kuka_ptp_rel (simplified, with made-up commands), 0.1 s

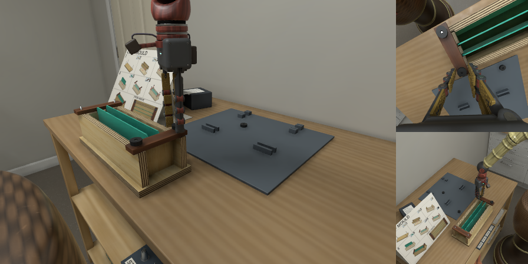R joints -23 5 37 103 0 34 43, 465 188 139, 0 0 -100, 34 94 0, 34. Torso joints 306. Base. Camera 183 -218 325, 59 70 -40, 76 -65 -1

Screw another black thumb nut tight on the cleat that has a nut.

PTP_REL {A1 -0.06, A2 -0.11, A3 -0.04, A4 0.07, A5 -0.04, A6 0.09, A7 -13.13}
